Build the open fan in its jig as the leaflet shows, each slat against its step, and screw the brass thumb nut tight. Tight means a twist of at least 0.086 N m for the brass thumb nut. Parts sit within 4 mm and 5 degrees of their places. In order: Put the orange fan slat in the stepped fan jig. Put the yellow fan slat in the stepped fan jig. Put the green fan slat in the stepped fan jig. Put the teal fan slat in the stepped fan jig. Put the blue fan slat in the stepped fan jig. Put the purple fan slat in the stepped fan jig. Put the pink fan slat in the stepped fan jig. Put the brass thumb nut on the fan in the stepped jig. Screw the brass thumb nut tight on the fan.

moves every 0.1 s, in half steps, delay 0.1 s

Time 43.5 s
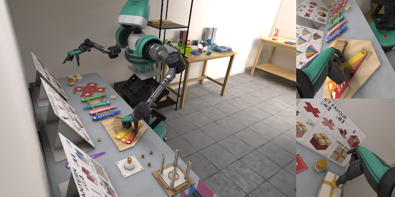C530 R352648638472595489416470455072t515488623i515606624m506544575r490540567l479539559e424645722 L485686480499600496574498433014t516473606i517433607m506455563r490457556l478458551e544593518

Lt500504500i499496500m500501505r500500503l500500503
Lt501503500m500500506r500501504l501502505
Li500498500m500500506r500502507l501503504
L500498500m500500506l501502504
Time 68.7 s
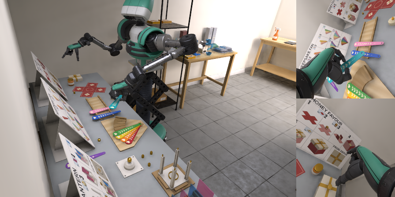C530 R352636638472595489416470455072t515488623i515606624m506544575r490540567l479539559e428637718 L465652501490598484595504470012t518473607i518436608m506455563r490458556l478459551e561571530

L546550457508574486500
L548556456510576486500
L548566456510574488500
L549574458509572492500
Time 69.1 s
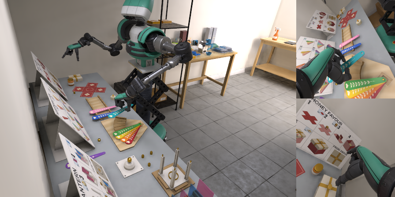C530 R352636638472595489416470455072t515488623i515606624m506544575r490540567l479539559e428637718 L475664492493600495566501425012t518473607i518436608m506455563r490458556l478459551e550582521

L538570467507552496500
L526560480503528497500
L515540492499512498500t499490495r500499499
L507520498
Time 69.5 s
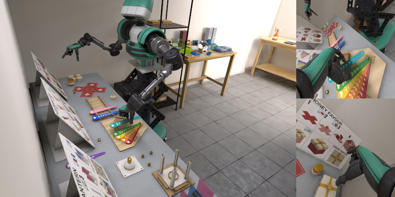C530 R352636638472595489416470455072t515488623i515606624m506544575r490540567l479539559e427637718 L481676487494600500545503411012t518473607i518436608m506455563r490458556l478459551e540589517

L502508499
hold
hold
hold
L504504495496498501500
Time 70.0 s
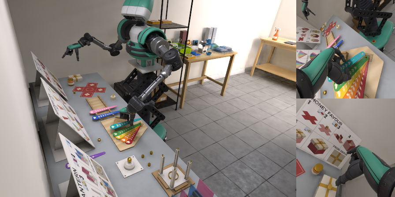C530 R352636638472595489416470455072t515488623i515606624m506544575r490540567l479539559e428637718 L481677487494600500544502410012t517473607i518436608m506455563r490457556l478459551e539589516

L505508491493498502500
L504512493493498502500
L502512499495496503500
L502508501
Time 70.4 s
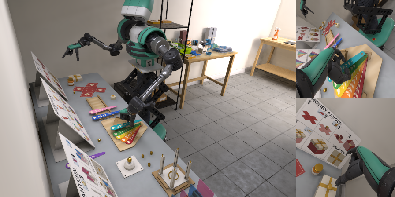C530 R352636638472595489416470455072t515488623i515606624m506544575r490540567l479539559e428637718 L482679485493600495546499411012t517473607i518436608m506455563r490457556l478459551e540589517

L502502501498500501500
L500500500
hold
hold
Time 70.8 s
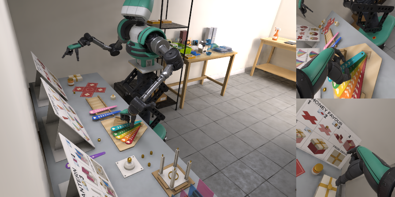C530 R352636638472595489416470455072t515488623i515606624m506544575r490540567l479539559e427637718 L482680485492599494546498411012t517473607i518436608m506455563r490457556l478459551e540589517

L500502500
L499506502
L497506503
L498506501
L498504499
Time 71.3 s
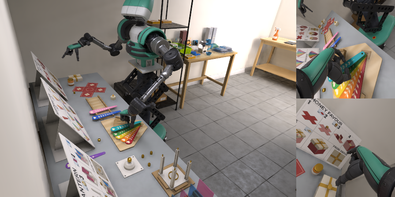C530 R352636638472595489416470455072t515488623i515606624m506544575r490540567l479539559e427637718 L481681486492600494546499411012t517473607i518436608m506455563r490457556l478459551e540589517

L498504499
hold
L501500502
L503500503
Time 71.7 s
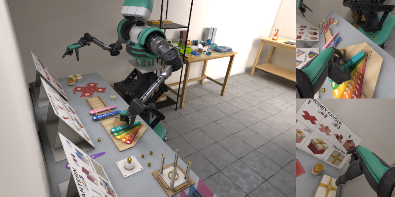C530 R352636638472595489416470455072t515488623i515606624m506544575r490540567l479539559e427637718 L481682486492600494546499411012t517473607i518436608m506455563r490457556l478459551e539589517

L504500501
L502500499
L501502496
L499504498
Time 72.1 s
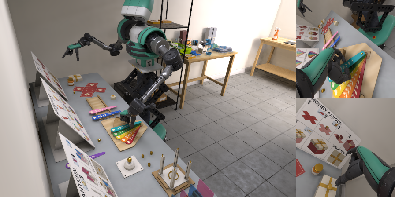C530 R352636638472595489416470455072t515488623i515606624m506544575r490540567l479539559e428637718 L482682486492599494546499411012t517473607i518436608m506455563r490457556l478459551e540589517

L498508501
L499510502
L499510502
L500508500
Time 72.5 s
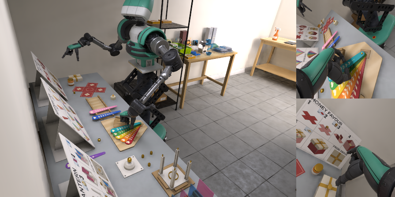C530 R352636638472595489416470455072t515488623i515606624m506544575r490540567l479539559e427637718 L481684486492600494546499411012t517473607i518436608m506455563r490457556l478459551e539590516

L500508500
L500510500
L500498500
hold
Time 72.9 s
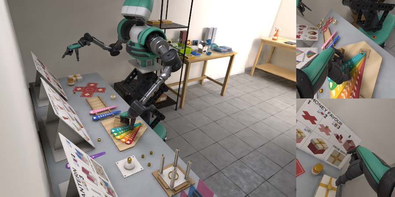C530 R352636639472595489416470455072t515488623i515606624m506544575r490540567l479539559e428637718 L481685486492599494546498411012t517473607i518436608m506455563r490457556l478459551e538591516

hold
L500500500
hold
hold
